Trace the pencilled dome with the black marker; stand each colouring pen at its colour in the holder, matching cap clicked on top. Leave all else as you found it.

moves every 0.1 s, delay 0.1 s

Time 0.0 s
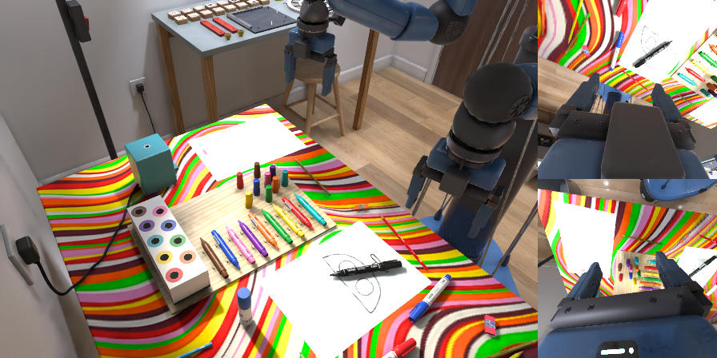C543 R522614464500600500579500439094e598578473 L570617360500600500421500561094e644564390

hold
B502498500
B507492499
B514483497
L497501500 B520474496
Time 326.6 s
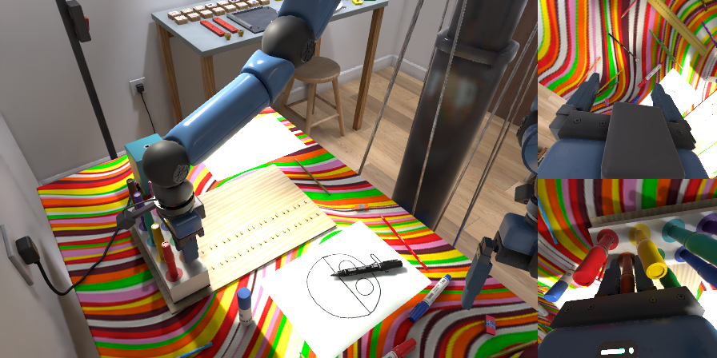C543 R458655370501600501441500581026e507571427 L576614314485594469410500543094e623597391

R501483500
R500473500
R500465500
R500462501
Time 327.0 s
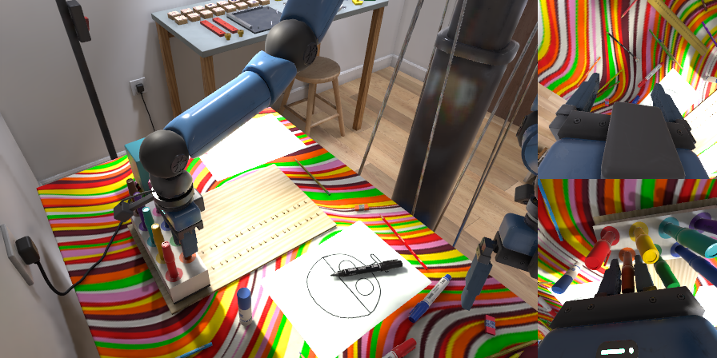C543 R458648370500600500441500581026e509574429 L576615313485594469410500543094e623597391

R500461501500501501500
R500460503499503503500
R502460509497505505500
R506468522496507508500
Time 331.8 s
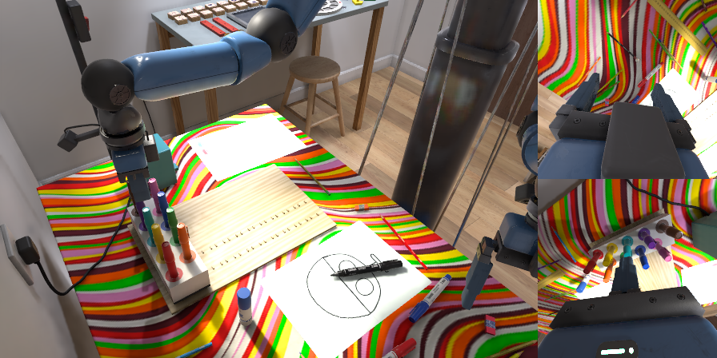C543 R439626380500600500466500594000e500570433 L576614314485594469410500543094e623597391

hold
hold
hold
R501499500500500500526
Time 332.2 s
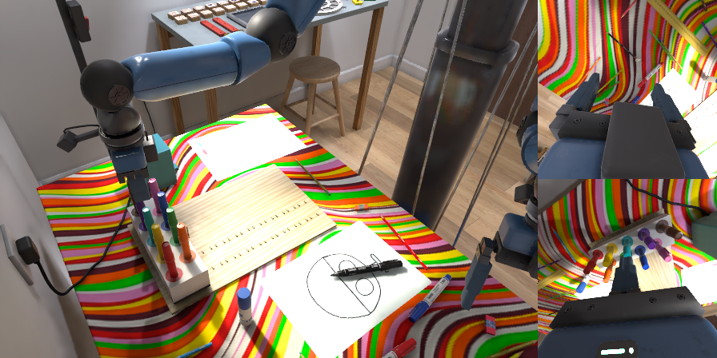C543 R439626380500600500466500594000e500570433 L576614313485594469410500543094e623597391

hold
hold
hold
hold
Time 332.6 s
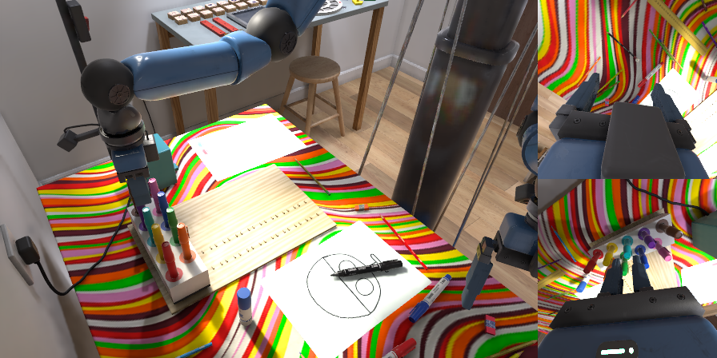C543 R439626380500600500466500594026e500569433 L576614314485594469410500543094e623597391

hold
hold
hold
R512503494
R525505487500499500500
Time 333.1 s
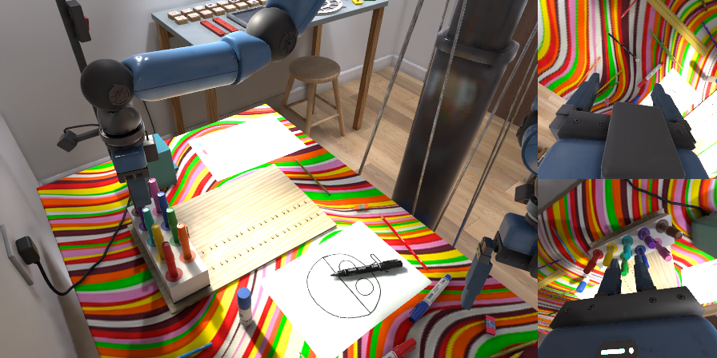C543 R440626380500600500466500594026e500569433 L576614314485594469410500543094e623597391

R534507482500497500500
R537508480500497500500
R530509484500498500500
R519509490
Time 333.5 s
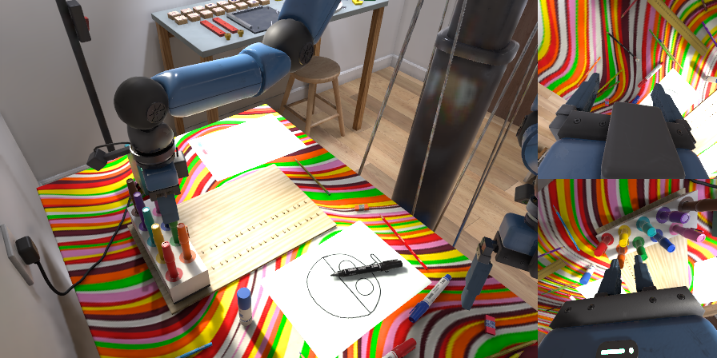C543 R454629372500600500463500593026e508574431 L576615313485594469410500543094e623597391

R509505495500499500500
hold
R500500501
hold
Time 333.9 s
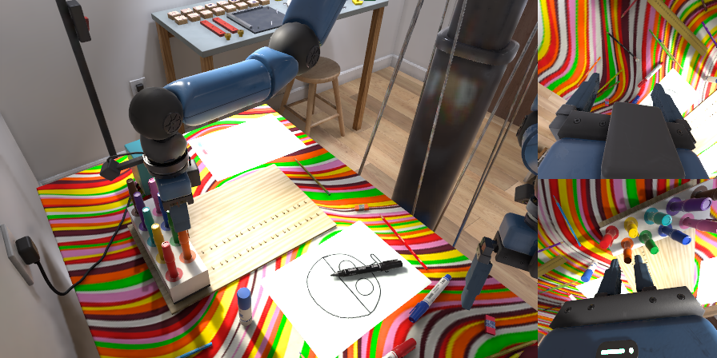C543 R458631370500600500462500592026e510575430 L576614314485594469410500543094e623597391

hold
R500500500
R500502500
R499505500
R499511500
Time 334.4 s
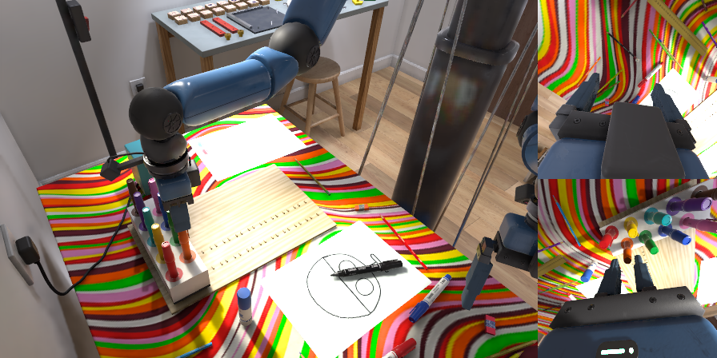C543 R458632370500600500462500592026e510575430 L576614313485594469410500543094e623597391

R500519500
R501525500
R500528500
R500528500
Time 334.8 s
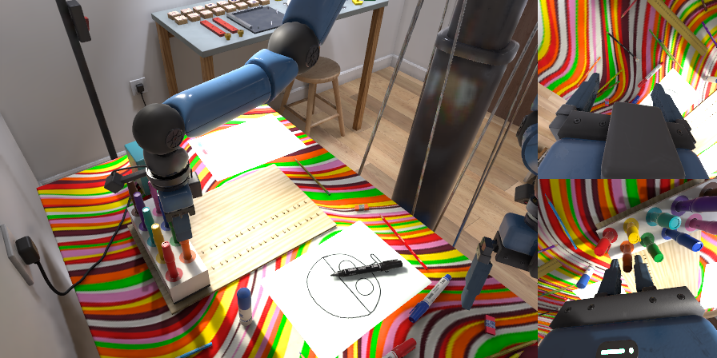C543 R458640370500600500462500592026e510575430 L576614314485594469410500543094e623597391

R500526500
R500522500
R500517500
R500512500
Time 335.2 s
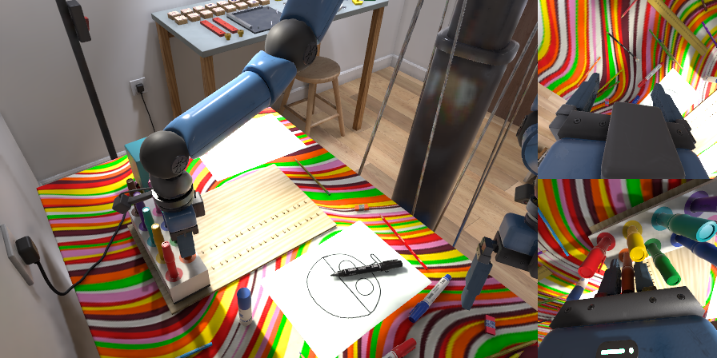C543 R458651370500600501462500592026e509573428 L576615313485594469410500543094e623597391

R500508500
R500506500500500500474
hold
R501503501
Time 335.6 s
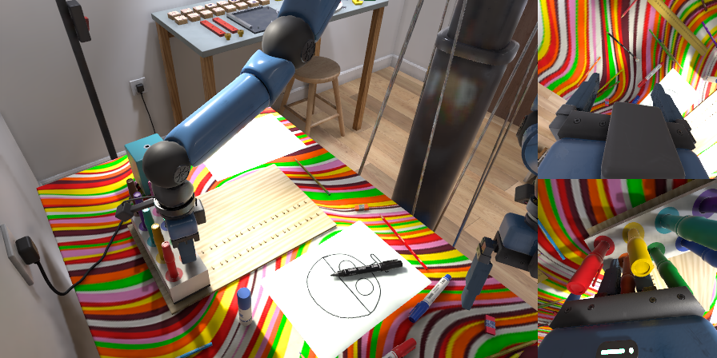C543 R457655370500600500462500592026e507571427 L576614314485594469410500543094e623597391

hold
hold
hold
hold
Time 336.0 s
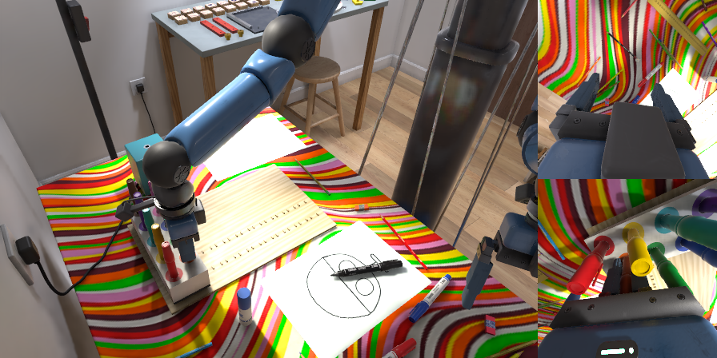C543 R457655370500600500462499592017e507571427 L576614314485594469410500543094e623597391

hold
R501496501
R501488501500501499500
R500474500500506499500
R500462500500512500500
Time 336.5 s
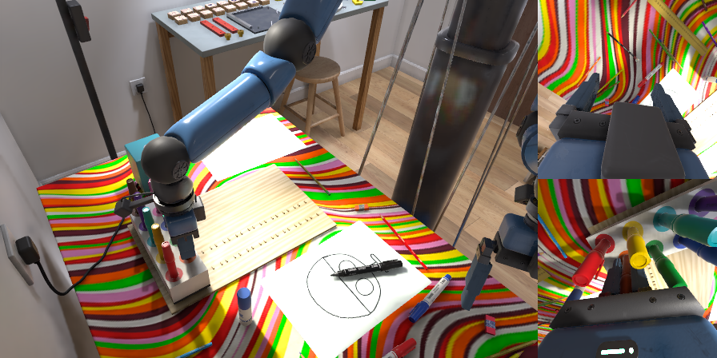C543 R458652370500600500464500593017e508573428 L576615313485594469410500543094e623597391

R501454501500516500500
R501450501500518500500
R500447500500519500500
R498448501501518499500
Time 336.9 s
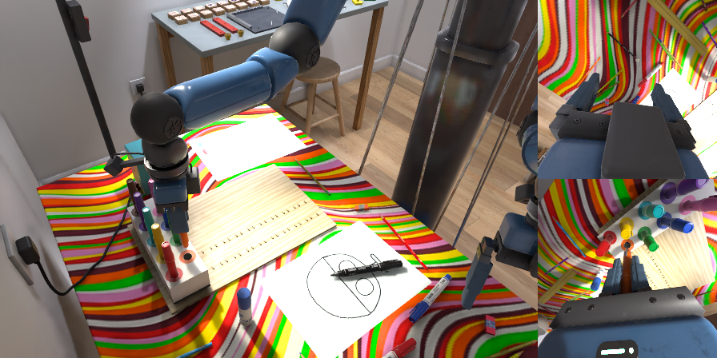C543 R458634370500600499484500599017e510576431 L576614314485594469410500543094e623597391

R489459506501516499500
R478473512500515500500
R470487517500512500500
R466497519500509500500
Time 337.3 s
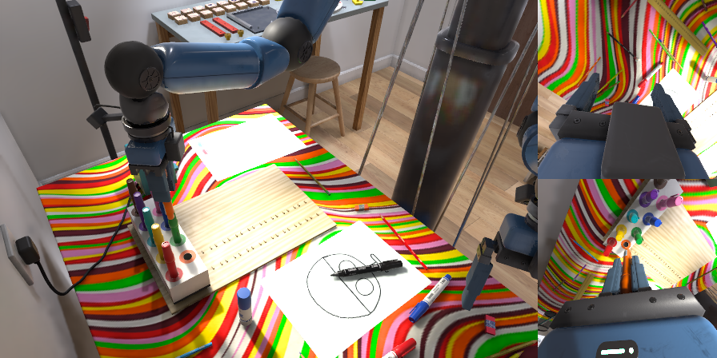C543 R451615374500600500512500599017e507573430 L576615313485594469410500543094e623597391

R469500517500507500500
R476500513500505500500
R487499507
hold
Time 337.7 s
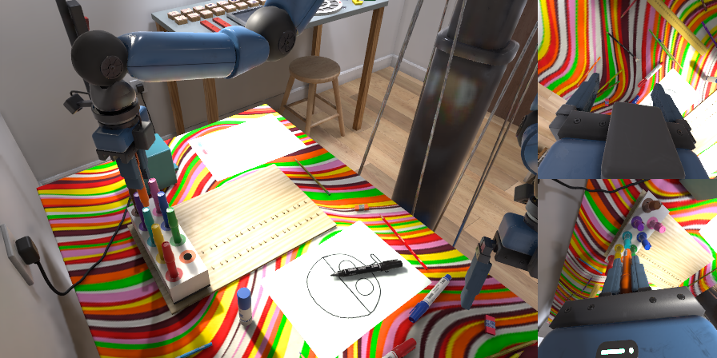C543 R439616381501600500521500598017e499569432 L576614314485594469410500543094e623597391

R500499500
hold
R500500500
R500503498496501501500
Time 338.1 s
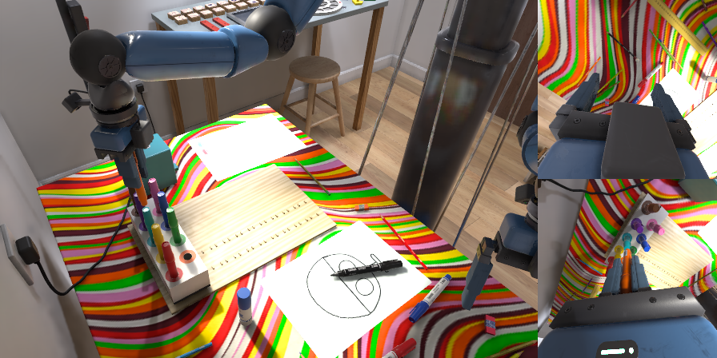C543 R439615381500600500521500598017e499568432 L576615313485594469410500543094e623597391

R501507497493501502500
R501510499
R501512500
R501509501
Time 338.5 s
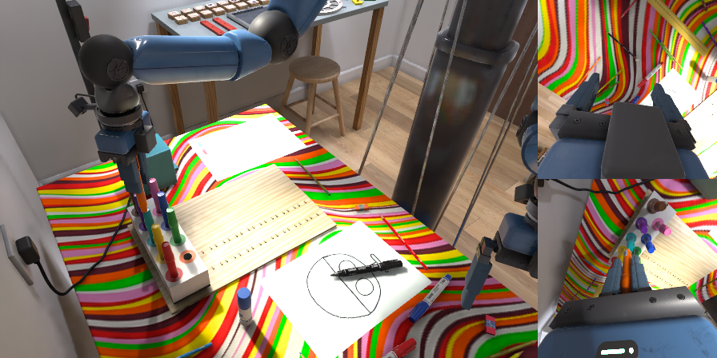C543 R439618380498600494522507597017e501571434 L576615314485594469410500543094e623597391

R501508501500500500500
R501511501
R500514501
R501515502
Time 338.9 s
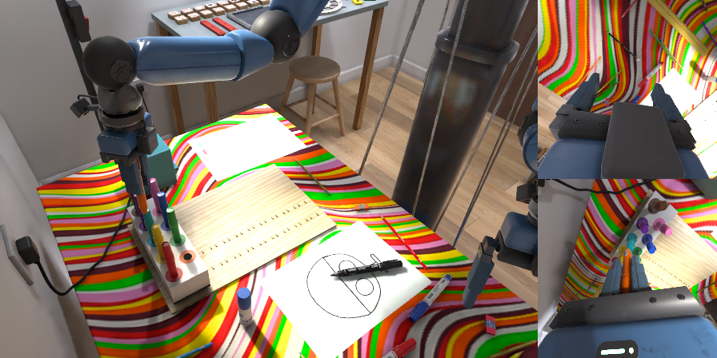C543 R439619380497600492521508597017e501572435 L576614314485594469410500543094e623597391

R501515502
hold
hold
R501518502
R501522502
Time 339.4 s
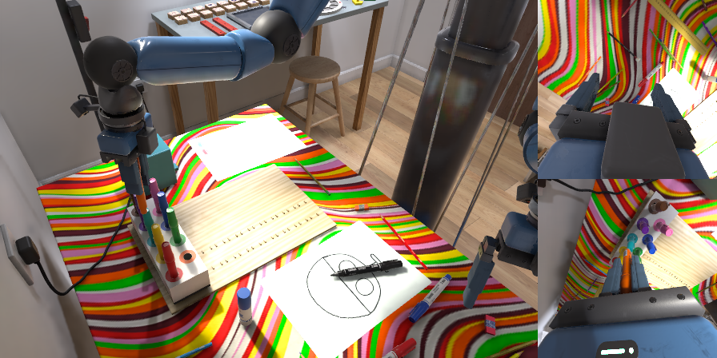C543 R439619380497600492521509597017e501572435 L576614314485594469410500543094e623597391

R502523503
R502524503
hold
R500522502
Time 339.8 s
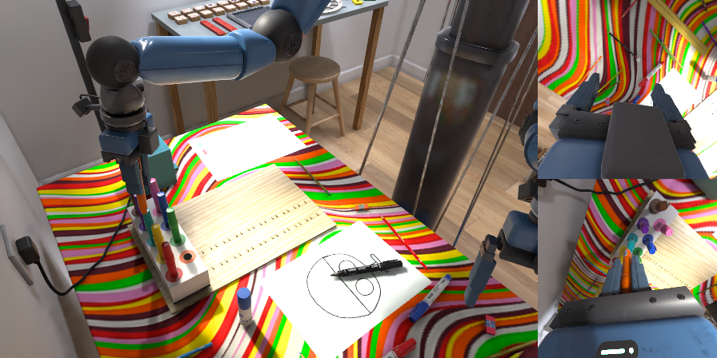C543 R439619380496600491521509597017e501572435 L577614314485594469410500543094e623597391

R500514501
R500505501
R500499501
R501494500
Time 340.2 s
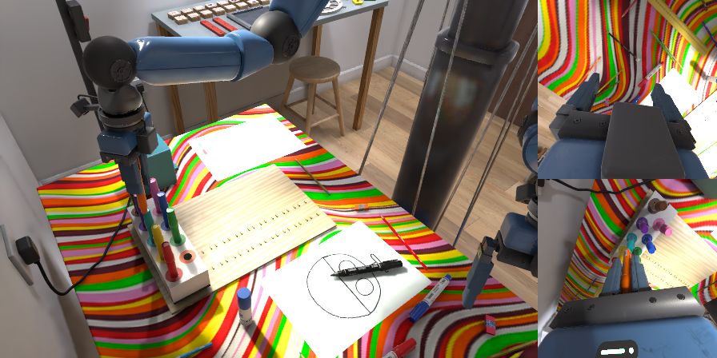C543 R439619380498600493521508597017e501572435 L576615314485594469410500543094e623597391

R510493496
R521493491
R532497486501500500500
R538501482
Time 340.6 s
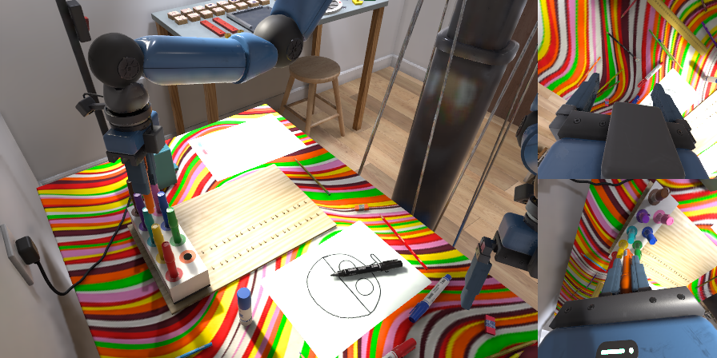C543 R445616377498600493522507597017e503573434 L576614314485594469410500543094e623597391

R533514483501499499500
R523527488501500499500
R512538494501500500500
R504543498501500500500
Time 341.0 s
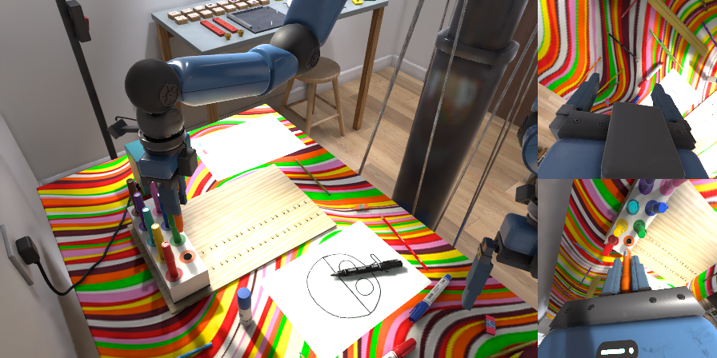C543 R458625370499600495521505598017e511577432 L576615313485594469410500543094e623597391

R501539500
R500529500500500500500
R500515500
R500504501
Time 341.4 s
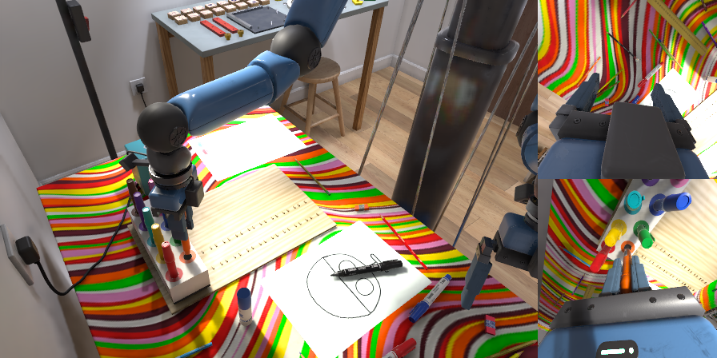C543 R458640370499600497521504598017e511577432 L576614314485594469410500543094e623597391

R500500501
hold
R500498500
R500488500
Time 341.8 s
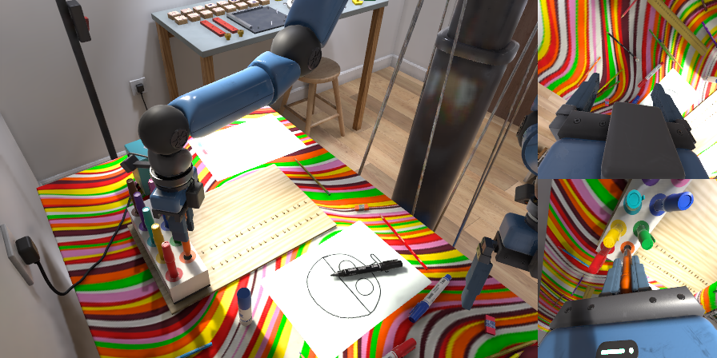C543 R458640370499600496521504598017e512577432 L576614314485594469410500543094e623597391

R500475500501500500500
R500464500
R499458500
R494459503501500500500
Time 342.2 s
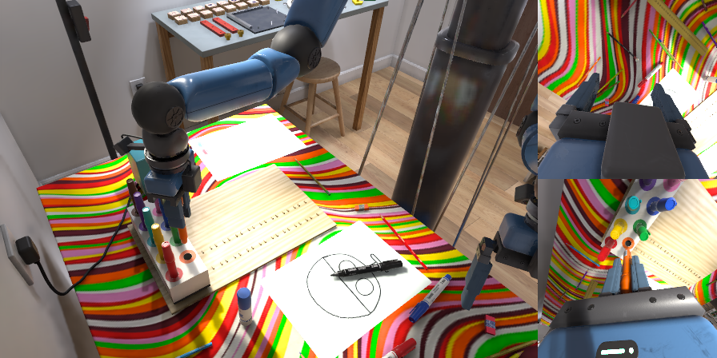C543 R458628370499600497521503598017e511577432 L576615313485594469410500543094e623597391

R487465507502500499500
R478479511502500499500
R471493515
R468500517501500500500
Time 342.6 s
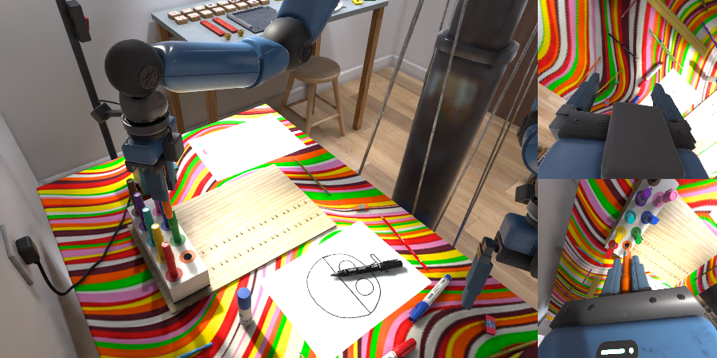C543 R452616373499600499521501598017e507573430 L576614313485594469410500543094e623597391

R471501516501500500500
R480502511
R489503506
R495504503
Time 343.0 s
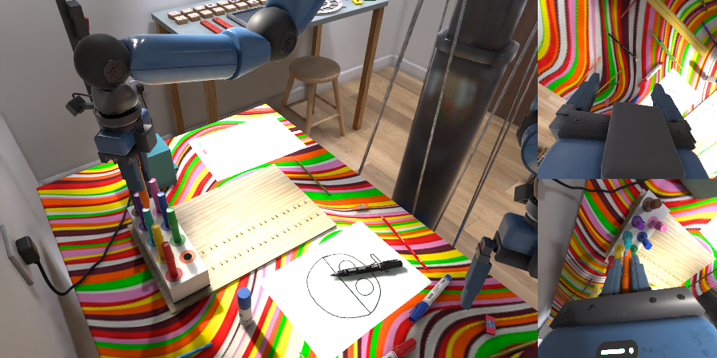C543 R440616380500600500521500598017e500569432 L576614314485594469410500543094e623597391

R498504501
R500506500
R501508501
R501509501
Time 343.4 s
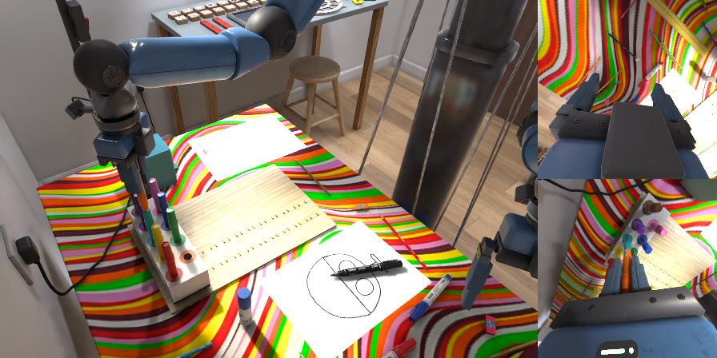C543 R439619380500600500521500598017e499569432 L576615313485594469410500543094e623597391

R501513501
R502517501
R502520502
R501522502
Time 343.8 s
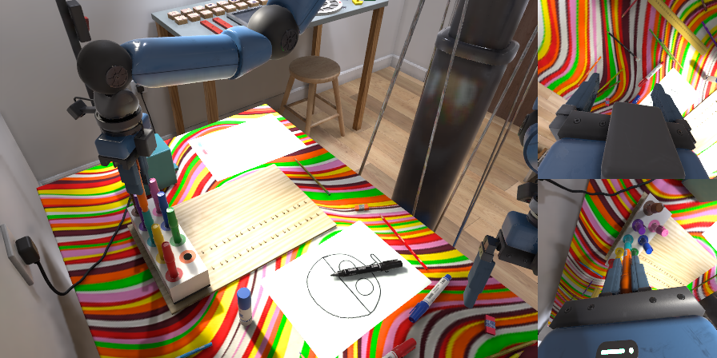C543 R439619380498600499521501598017e499569432 L577614314485594469410500543094e623597391

R501524502
R501525503
hold
hold
R502525502
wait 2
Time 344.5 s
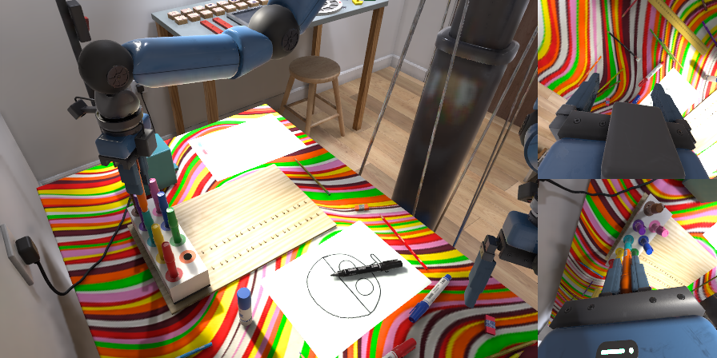C543 R439619380498600499521502598017e499569432 L577614314485594469410500543094e623597391

R502525504499500498500
R502525505497500499500
R503525504500500500500
R503525502504500501500
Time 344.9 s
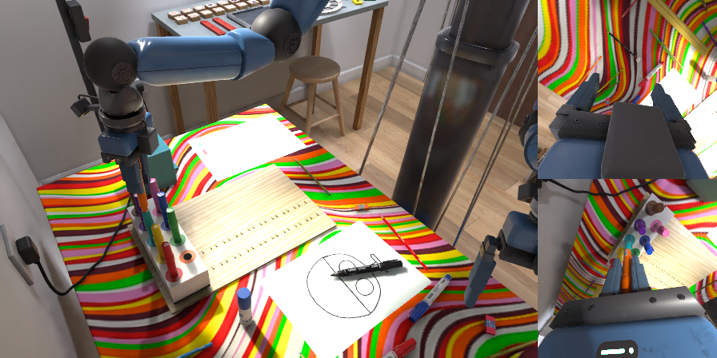C543 R439619381496600495521506598017e501571434 L577614314485594469410500543094e623597391

R502525499507500499500
R501525498508500497500
R499525500507500495500
R499525502504500493500
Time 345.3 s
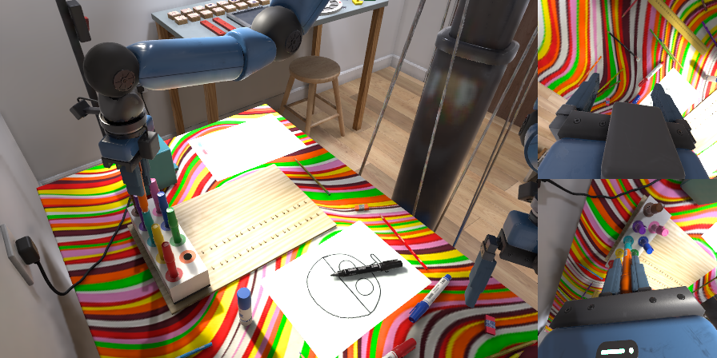C543 R439619379495600502521499598017e501569431 L577614314485594469410499543094e623597391

R499525504501500493500
R499525505498500494500
R500525506497500496500
R502525506496500498500
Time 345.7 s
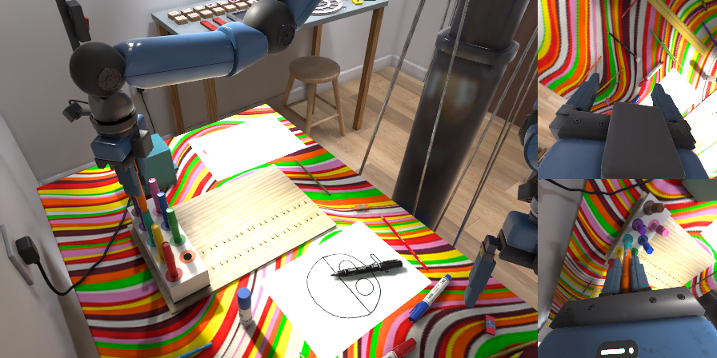C543 R438619380501600500521500598017e497566430 L577614314485594469410500543094e623597391

R503525505497500501500
R504525504499500502500
R503525502503500500500
R502525500506500497500
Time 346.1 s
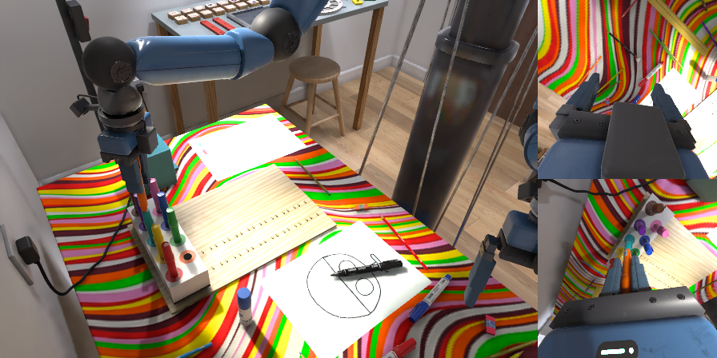C543 R439619381497600495521506598017e500571434 L577614314485594469410500543094e623597391

R501525500
hold
R502525503502500498500
R502525503
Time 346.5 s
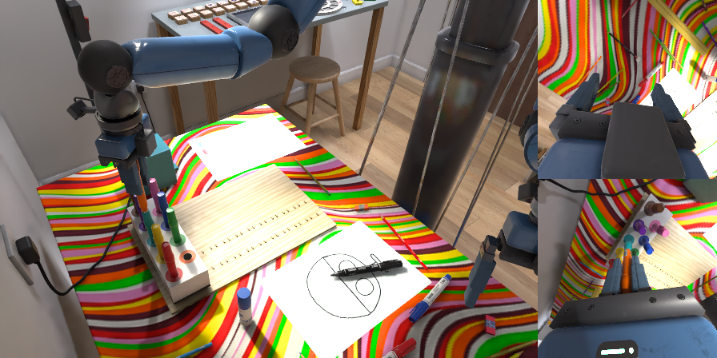C543 R439619380498600499521502598017e499569432 L577614314485594469410500543094e623597391

hold
R501523502
R501517502
R501511502
